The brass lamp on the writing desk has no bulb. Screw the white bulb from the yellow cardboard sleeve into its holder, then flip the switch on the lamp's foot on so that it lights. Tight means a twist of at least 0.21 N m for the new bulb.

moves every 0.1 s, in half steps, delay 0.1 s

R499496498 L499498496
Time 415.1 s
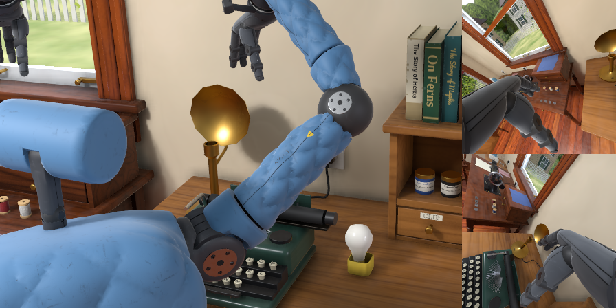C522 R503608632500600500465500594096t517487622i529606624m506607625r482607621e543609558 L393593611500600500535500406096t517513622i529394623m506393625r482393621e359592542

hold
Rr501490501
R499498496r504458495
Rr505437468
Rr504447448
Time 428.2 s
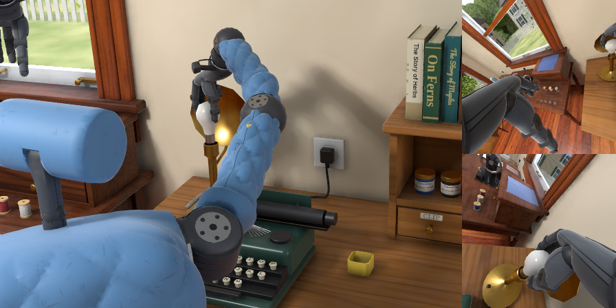C522 R476656702500600500450500587052t517513624i527582625m506582624r487542557e509628611 L393593611500600500535500406096t517513622i529394623m506393625r482393621e359592542

R499508496
R499508496
R499508496
R499508496
R499508496
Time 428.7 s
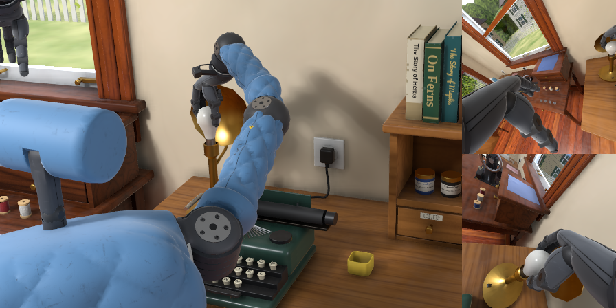C522 R476659702500600500450500587052t517513624i527582625m506582624r487542557e511629611 L393593611500600500535500406096t517513622i529394623m506393625r482393621e359592542

R499506496
R497506495
R497508495
R499508496
R499508496
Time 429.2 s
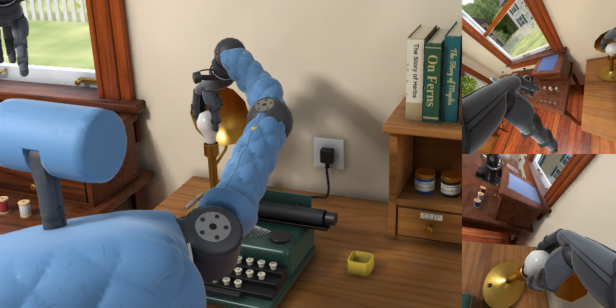C522 R476662703500600500450500587052t516514624i527582625m506582624r487542557e512630611 L393593611500600500535500406096t517513622i529394623m506393625r482393621e359592542

R498496493
hold
R497496495
hold
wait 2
R498496493500508500500
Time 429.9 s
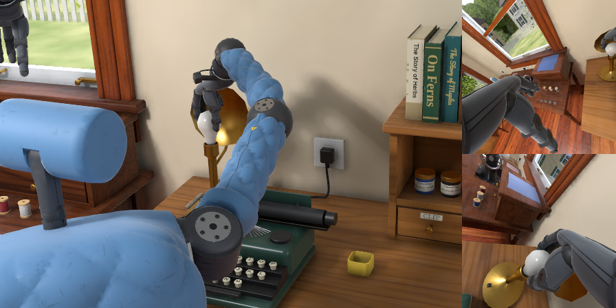C522 R476662703500600500450500587052t516514623i527582625m506583624r487542557e512631611 L393593611500600500535500406096t517513622i529394623m506393625r482393621e359592542

R498496493500530500500
R498496493500554500500
R498496493500570500500
R498498493500580500500
R500498494500584500500
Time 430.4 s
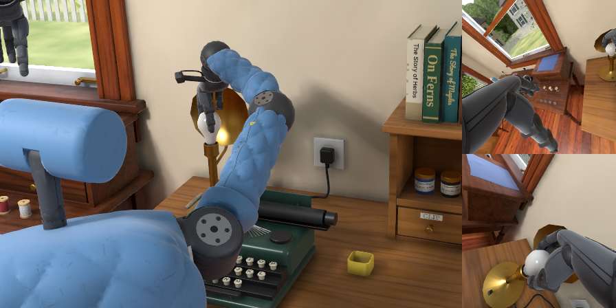C522 R476662703499600500490500600052t516514623i527582625m506583624r487542557e513626608 L393593611500600500535500406096t517513622i529394623m506393625r482393621e359592542

R500498494501584498500
R500496494501576498500
R500496494501566498500
R502496494500544500500
R502498494500520500500
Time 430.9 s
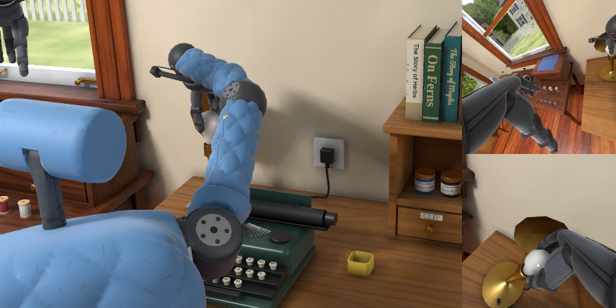C522 R475662703500600501555500584052t517515624i527583625m506583624r487542557e499620610 L393593612500600500535500406096t517513622i529394623m506393625r482393621e359592542

hold
R502496492
R499496496500500500500
hold
hold
hold
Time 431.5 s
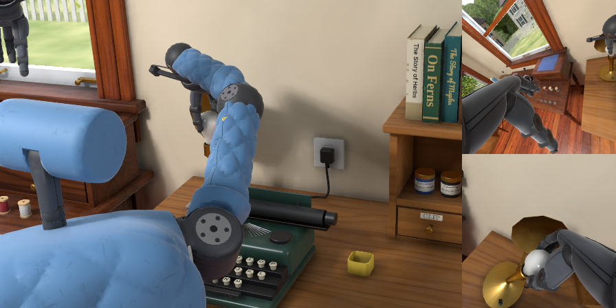C522 R475662703499600501558500581052t517515624i527583625m506583624r487542557e498622611 L393593611500600500535500406096t517513622i529394623m506393625r482393621e359592542

hold
R499496496
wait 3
R500498494t500509499i500494500m500494500
R502498492t500502500i500499500m500499500e502514509
Rt500499500i500501500m500501500
R502498494499496498500t500498500i500501500m500501500
R500496494499478498500t500498500i500502500m500502500
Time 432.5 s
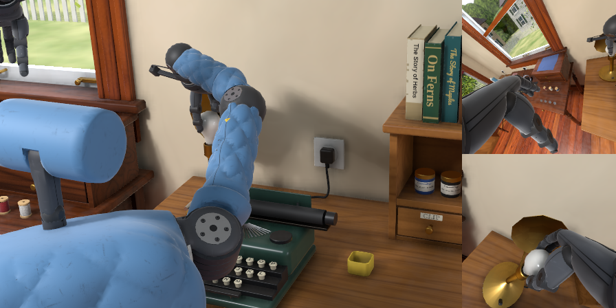C522 R476662703500600500557500582055t518513624i527585625m506585625r487542557e499623612 L393593611500600500535500406096t517513622i529394623m506393625r482393621e359592542

R499496496500456500500t500497500i500502500m500502500
R499496496499434502500t500492500i501506500m500506500r500499503
R499494496500420500500r500499505
R499494498502414501500t499494500i500503500m500503500r500499505
R499494498501414502500i500499500m500499500r500499506
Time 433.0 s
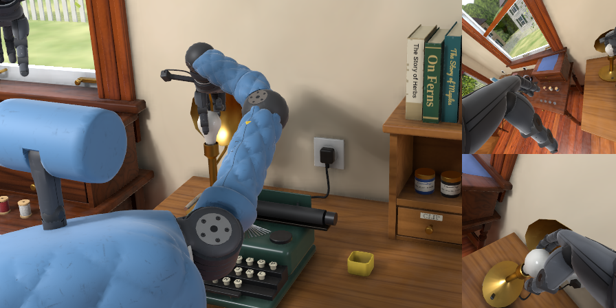C522 R476662702500600500507500600068t518506624i528591625m506590625r487541560e510625609 L393593611500600500535500406096t517513622i529394623m506393625r482393621e359592542

R501494496500416500500i500498500m500499500r500499505
R501494496500420500500
R499496498502430501500r500500502
R497496497500442500500
R499496496500464500500
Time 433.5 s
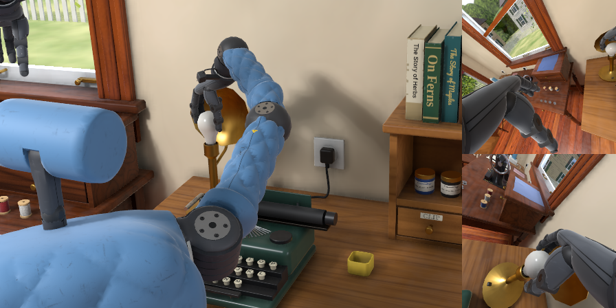C522 R476662703499600500436500577069t517504624i527589625m506589625r487540566e508633613 L393593611500600500535500406096t517513622i529394623m506393625r482393621e359592542

R498498493500486500500
hold
hold
hold
hold
hold
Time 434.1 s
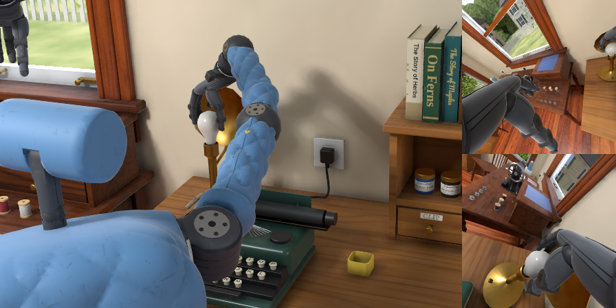C522 R476662703499600499431500573069t517504624i527589625m506589625r487540567e506634614 L393593611500600500535500406096t517513622i529394623m506393625r482393621e359592542

R499496498
hold
R497498495
hold
hold
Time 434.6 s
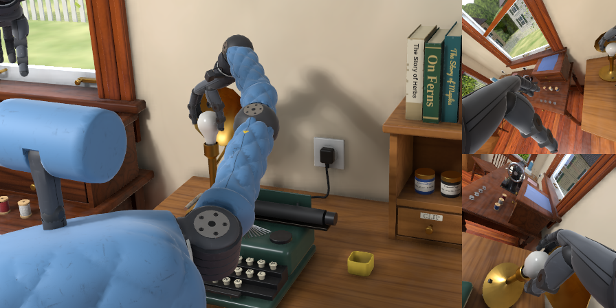C522 R476662703499600499431500573069t517504624i527589625m506589625r487540567e505634615 L393593611500600500535500406096t517513622i529394623m506393625r482393621e359592542

Rt500504500i500496500m500496500
Rt500510500i499490500m500490500
Rt500511500i499488500m500488500
Rt500511500i499489500m500489500
Rt501500500i500499500m500499500
R500496494500504500500t501506500i500498500m500497499r500500498
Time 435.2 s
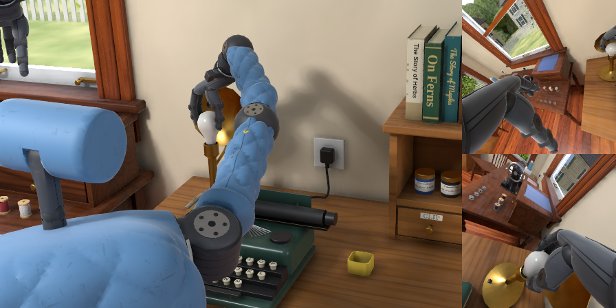C522 R476662703499600499431500573053t517511624i527581625m506581625r487540567e505634615 L393593612500600500535500406096t517513622i529394623m506393625r482393621e359592542

R500498494500524500500t501513499i500495499m500494498r500500497
R500498494501544498500t501515498i500493499m500492498
R500496494501562498500t501516498i499491499m500491498r500500497
R500496494500574500500m500490498r500500497
R500496494502582501500
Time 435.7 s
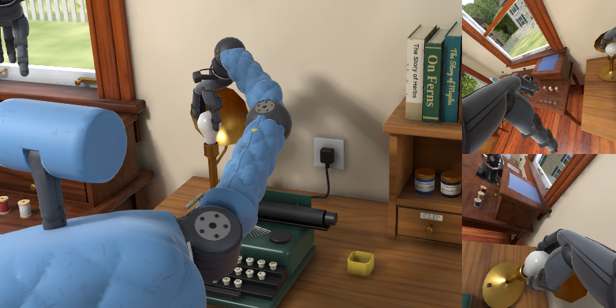C522 R476662703500600499462501592052t516513624i527581625m506582625r487540563e513629610 L393593611500600500535500406096t517513622i529394623m506393625r482393621e359592542

R500496494500586500500m500489498r500500497
R500496494500588500500
R500496494501586498500
R500496494501576498500i499490499r500501498
R502496494500562500500e440510523
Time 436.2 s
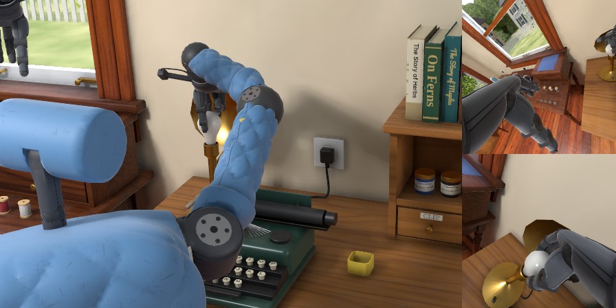C522 R475662703499600500538500593052t517514624i527581625m506582625r487540559e502622610 L393593612500600500535500406096t517513622i529394623m506393625r482393621e359592542

R502496492500538500500
Rr500501498
R502496492499504498500
hold
hold
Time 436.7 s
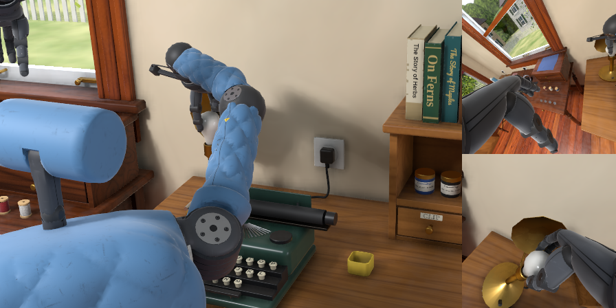C522 R476662703499600501558500581052t517513624i527581625m506582625r487542557e499623612 L393593611500600500535500406096t517513622i529394623m506393625r482393621e359592542

R499496496500500500500
hold
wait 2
R499496496
hold
hold
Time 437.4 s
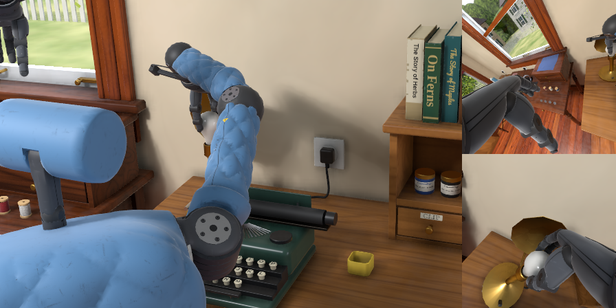C522 R475662703499600501558500581052t517513624i527581625m506581625r487542556e498623612 L393593611500600500535500406096t517513622i529394623m506393625r482393621e359592542

hold
hold
R499496496
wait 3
R500496492t500510499i500494500m500494499r500501500
R501496490t500502500i500499500m500498500r500501500
Rt500499500i500501500m500501500r500499500
R500496492500496500500t500498500i500501500m500501500r500499500
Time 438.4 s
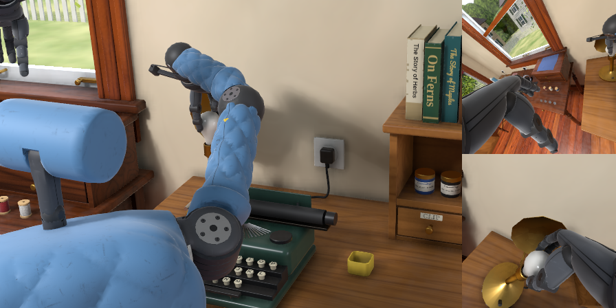C522 R475662703500600501558500581054t518513624i527583625m506583625r486543556e498623612 L393593612500600500535500406096t517513622i529394623m506393625r482393621e359592542

R500496494500478500500t500497500i500501500m500501500
R499496496500456500500t500497500i500501500m500502500e538516498
R499498496500434500500t500493500i500505500m500506500r500500503
R499498496500420500500i501506500m500507499r500499505
R499496496500414500500i500504500m500504500r500499505
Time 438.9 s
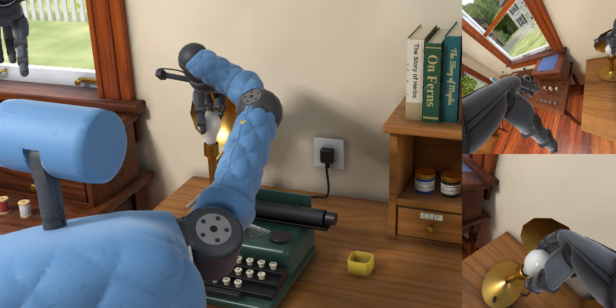C522 R476662703500600500523500597063t517507624i527587625m506588625r487541558e507625610 L393593611500600500535500406096t517513622i529394623m506393625r482393621e359592542

R499498496500414500500t499498500i500501500m500500499r500499506
R499498498499416502500i500499500m500499500r500500505
R501496498499420502500m500499500r500500504
R499496498502430501500
R499498496502442499500r500500501
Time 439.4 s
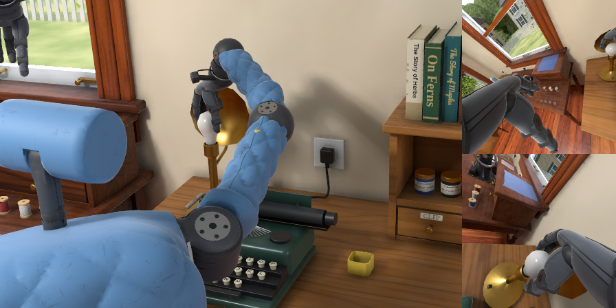C522 R476662703499600500444500583069t517504624i527589625m506589625r487540566e511633612 L393593612500600500535500406096t517513622i529394623m506393625r482393621e359592542

R499498496501464498500r500500501
R497498495500486500500
hold
R502496494
Rt500501500i500499500m500498500
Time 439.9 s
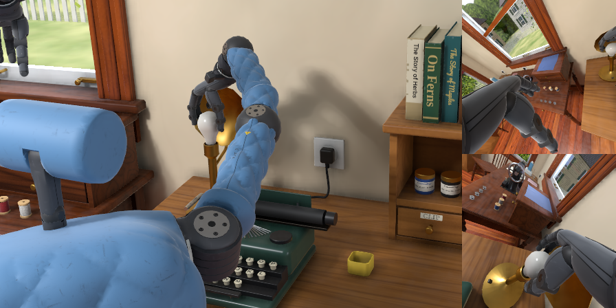C522 R476662703499600500431500572069t517504624i527589625m506589625r487540567e506635615 L393593611500600500535500406096t517513622i529394623m506393625r482393621e359592542

Rt500507500i499493500m500493500
Rt500512500i499488500m500488500
Rt500511500i499489500m500488500
Rt500509500i500495500m500500499
R500498494t501503500i500499500m500498499
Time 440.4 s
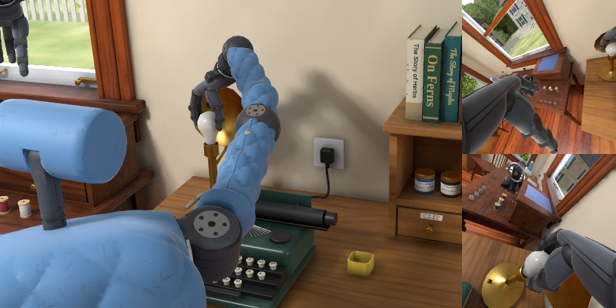C522 R476662703499600500431500572053t516511624i527581625m506582625r487540567e506635615 L393593611500600500535500406096t517513622i529394623m506393625r482393621e359592542

R500498494500504500500t501509499i500497499m500496498r500500497
R499498496500520500500t501514498i499493499m500491498
R499496496500540500500r500500497
R500496494500558500500t501516498i499491499m500490499r500500497
R500496494500572500500r500500497
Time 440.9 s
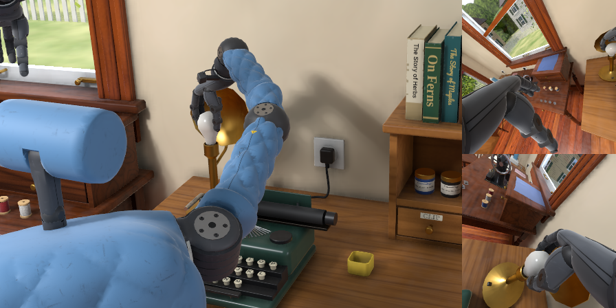C522 R476662703499600499448500585052t516513623i527581624m506582624r487541564e510634613 L393593611500600500535500406096t517513622i529394623m506393625r482393621e359592542

R500496494500580500500r500500497
R499496496501584498500i499490499r500500497
R500496494501586498500
R500496494500588500500t502514498m500489498r500501497
R502496494500580500500
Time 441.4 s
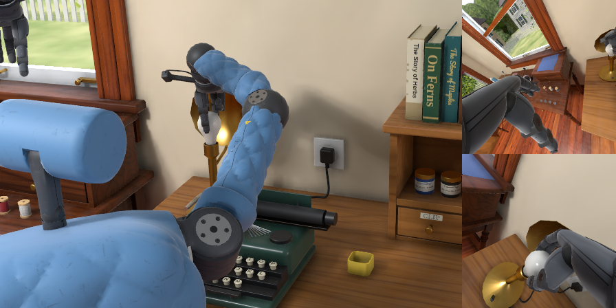C522 R475662703499600500521500598052t516514623i527581624m506582624r487541559e510625609 L393593612500600500535500406096t517513622i529394623m506393625r482393621e359592542

R500496494499566498500e432504521
R500496492499542498500t500514498r500501499
R500496492498518499500
hold
R500496492
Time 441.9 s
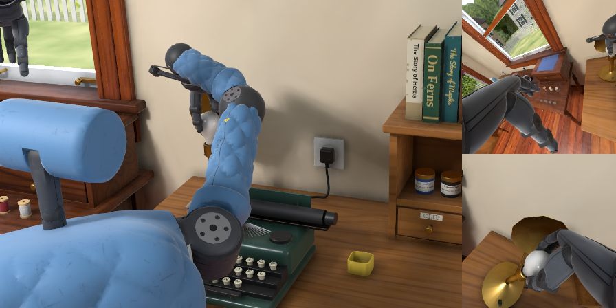C522 R476663703500600501558500581052t518513623i527581624m506582624r487542557e499623612 L393593611500600500535500406096t517513622i529394623m506393625r482393621e359592542

R499496496500500500500
hold
hold
hold
Rt499515498
R499496496500500500500
hold
hold
hold
R499496496500500500500
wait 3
R500496492t499512499i500494500m500493499
R501496490498498499500t500504500i500498500m500498500
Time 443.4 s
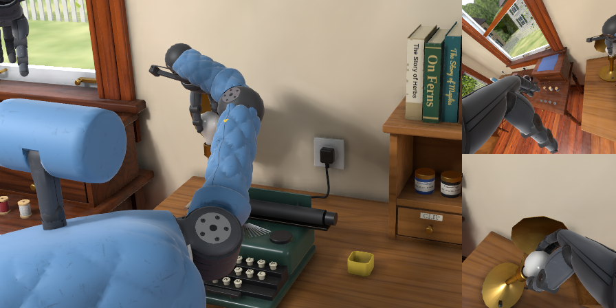C522 R475663704499600501559499581052t517512623i527580624m506581624r486542557e498624612 L393593611500600500535500406096t517513622i529394623m506393625r482393621e359592542

Rt500499500i500501500m500501500
R500496492498496499500t500498500
R500496492500478500500t499497500i500501500m500501500
R500496494500456500500t499497500i500501500m500501500
R499496496500434500500t500494500i500504500m500505500r500499501
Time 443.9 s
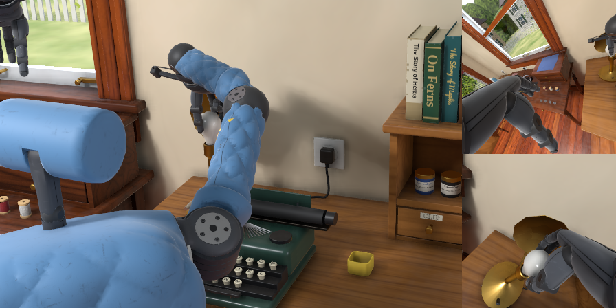C522 R476662703500600500549500587057t517510623i527584625m506584625r486542557e501623611 L393593611500600500535500406096t517513622i529394623m506393625r482393621e359592542

R497496495500420500500t500494500i501506500m500507500r500499505
R497496495500414500500t500496500r500498506
R499498498499414502500i500502500m500502500r500498506
R501498498499416502500r500499505
R501496498502420501500i500499500m500499500r500500504
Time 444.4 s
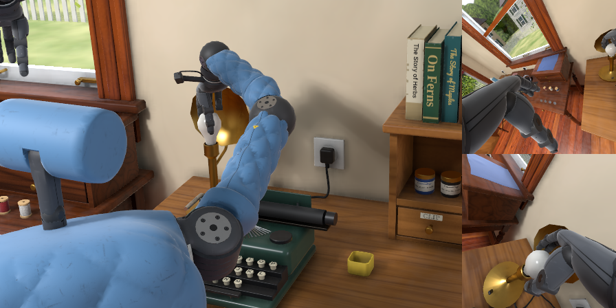C522 R475663703500600499475501597069t517504623i527590625m506590625r487540563e513629609 L393593611500600500535500406096t517513622i529394623m506393625r482393621e359592542

R499496496502430501500
R499496496500442500500
R499498496500464500500
R497498495500486500500
hold
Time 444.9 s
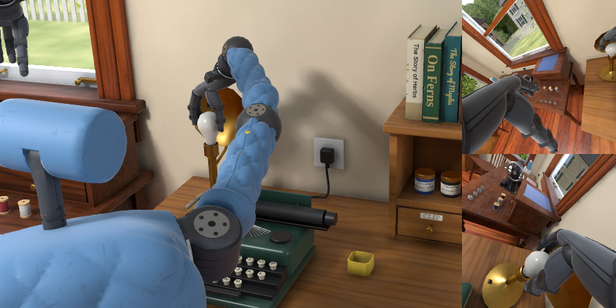C522 R476663703499600500431500573068t517504623i527589625m506589625r487540567e506634614 L393593612500600500535500406096t517513622i529394623m506393625r482393621e359592542

R500496494501500498500
Rt500503500i500498500m500498500
Rt500508500i499492500m500493500
Rt500513500i499488500m500488500
Rt500512500i499488500m500488500
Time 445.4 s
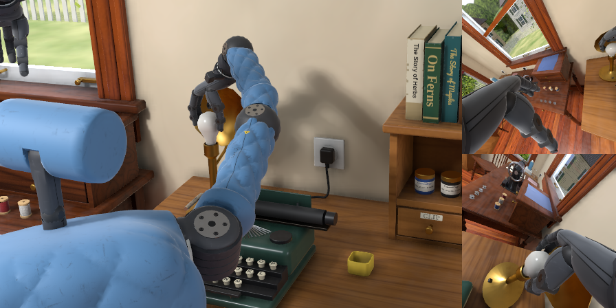C522 R476662703500600499431500573055t517511623i527582625m506583625r487540567e506634614 L393593611500600500535500406096t517513622i529394623m506393625r482393621e359592542

Rt500502500i500499500m500500499
R500498494500502500500t500508500i500498500m500498499r500500498
R500498494500504500500t501514499i500496500m500496499r500500497
R499496496500518500500t501515499i500494500m500494499
R499496496502538501500t502516498i499491499m500491499r500500497
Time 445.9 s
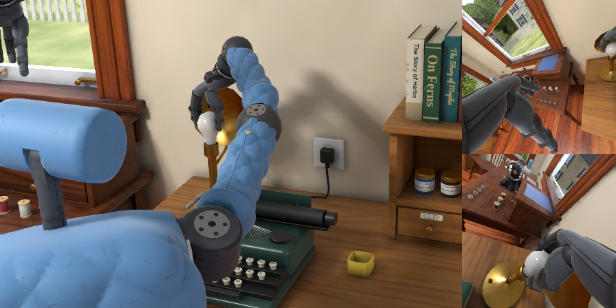C522 R476662703500600499433500575052t516513624i527582625m506583625r487540564e506634614 L393593611500600500535500406096t517513622i529394623m506393625r482393621e359592542

R499496496502558501500r500500497
R499498496500572500500
R499498496500580500500m500491498r500500497
R499498496500586500500
R499498496500588500500
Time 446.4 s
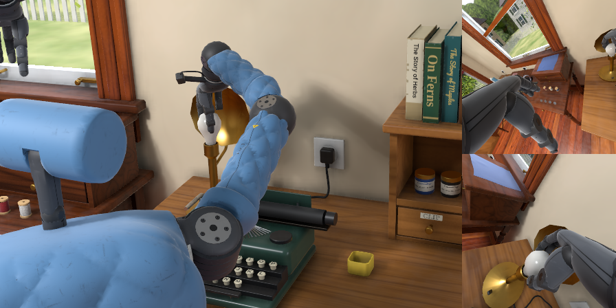C522 R475663703500600500488500599051t517514624i527582625m506583625r487540560e513628609 L393593611500600500535500406096t517513622i529394623m506393625r482393621e359592542

R499498496500588500500r500501498
R500496494500578500500
R500496494501564498500e440508521
R502496494501544498500t500515498i499490499r500501498
hold
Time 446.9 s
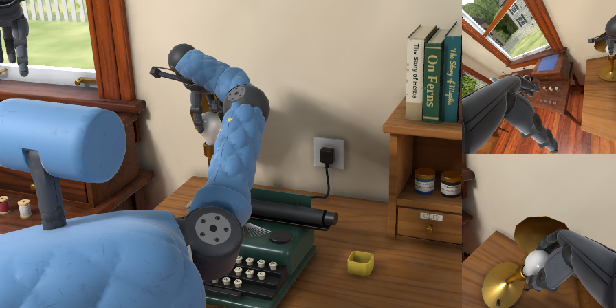C522 R475663703500600501557499582051t518514624i527582625m506582624r487541558e499623612 L393593612500600500535500406096t517513622i529394623m506393625r482393621e359592542

hold
hold
R499496496500500500500
hold
hold
hold
R499496496
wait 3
R500496494t500514498i499492499m500492499r500501500
R502496492t500506500i500496500m500496500
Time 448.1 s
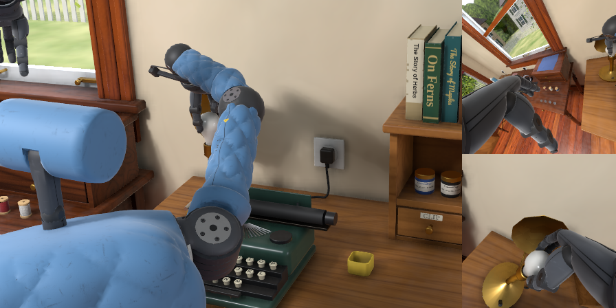C522 R475663703500600501558500581051t517514624i527581625m506582624r487542556e498624612 L393593611500600500535500406096t517513622i529394623m506393625r482393621e359592542

R502496492498500499500t500499500i500501500m500501500r500499500
R502496492498496499500r500499500
R500498494500472500500t500498500i500501500m500502500
R500496494500446500500t500498500i500501500m500502500
R499496496500424500500t500496500i500503500m500504500
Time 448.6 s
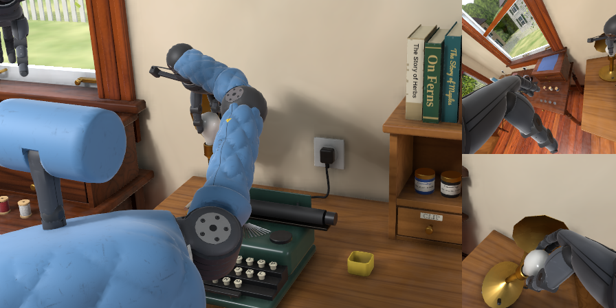C522 R476663703500600500546500589056t518512624i527584625m506584625r487542556e505624610 L393593611500600500535500406096t517513622i529394623m506393625r482393621e359592542

R497498497500410500500t499493500i501506500m500506500r500499504
R499498498499408502500m500504500r500500506
R499496498501414502500i500502500m500501500r500500507
R499496498502418501500r500499506
R499496496500426500500r500499504
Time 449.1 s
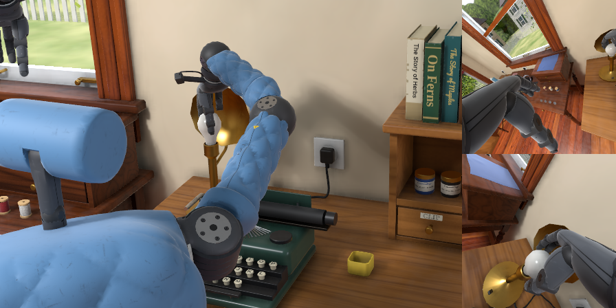C522 R476663703500600500468500595068t517505624i528590625m506590625r487541563e514631610 L393593611500600500535500406096t517513622i529394623m506393625r482393621e359592542

R499498496500440500500i500499500r500499503
R499498496502468501500
R499498496502490501500
hold
hold
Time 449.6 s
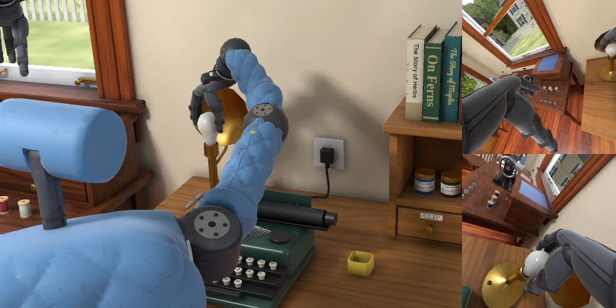C522 R476663703499600500437499578068t517505624i527589625m506589625r487540566e510634613 L393593611500600500535500406096t517513622i529394623m506393625r482393621e359592542

Rt500503500i500496500m500496500
Rt500509500i499491500m500490500
Rt500511500i499488500m500488500
R497496495500502500500t500511500i499489500m500489500
Rt500501500i500500499m500499499
Rt501510499i500497499m500496498r500500498
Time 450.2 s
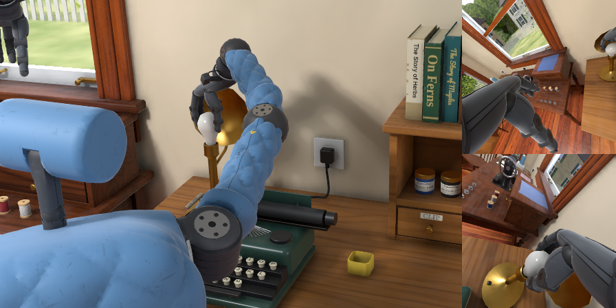C522 R475663703499600500438499578053t517511624i527580625m506581625r487540566e510634613 L393593612500600500535500406096t517513622i529394623m506393625r482393621e359592542

R500498494500506500500t502519497i500493499m500492497r500500497
R500500494500524500500t502522497i499490500m500489498
R499500496500544500500t502523496i499486499m500485497r500500497
R499500496498560499500r500500497
R499502496499572498500t503523496
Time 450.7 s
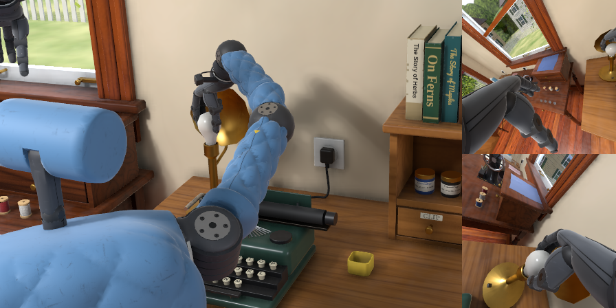C522 R476663703499600500453499588051t516514624i527581625m506582624r487540563e513632611 L393593611500600500535500406096t517513622i529394623m506393625r482393621e359592542

R500502494501578498500r500500497
R500500494500580500500
R502500494498574499500
R502502494498564499500r500501498
R502502492498556499500
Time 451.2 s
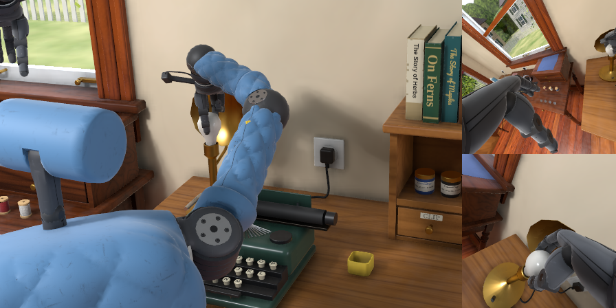C522 R475663703499600501524500597050t514514623i527580625m506582624r487540559e507623609 L393593612500600500535500406096t517513622i529394623m506393625r482393621e359592542

R502500492499546498500t507522496m500484497r500501498
R502500492499532498500
R500500494498520499500
R500500494498514499500t510523496r500501499
R497496495502496501500
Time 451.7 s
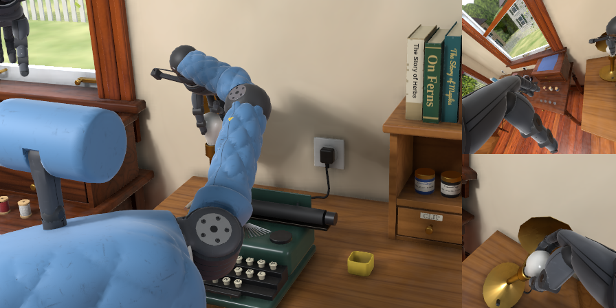C522 R476663703499600501551500586051t513513623i527579625m506581625r487541557e501622611 L393593611500600500535500406096t517513622i529394623m506393625r482393621e359592542

hold
R499496498500498500500
hold
hold
R497496497t504514499i499493500m500493499
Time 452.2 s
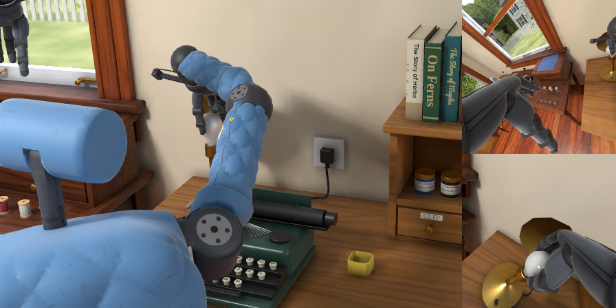C522 R476663703500600501548499588051t516513623i526579625m506581625r486542556e502622610 L393593611500600500535500406096t517513622i529394623m506393625r482393621e359592542

Rt500501500i500499500m500499500
R497496497500500500500t500499500i500501500m500501500
R495494497t500499500i500502500m500501500
R495480495t501499500i500502500m500502500 L499498496
R496460493t501498500i500503500m500502500e487500503
R491434487t501492500i501507500m500507500r500499503e481496501
R483424477501496498500t501492500i501508500m500508499r500498506e481494503
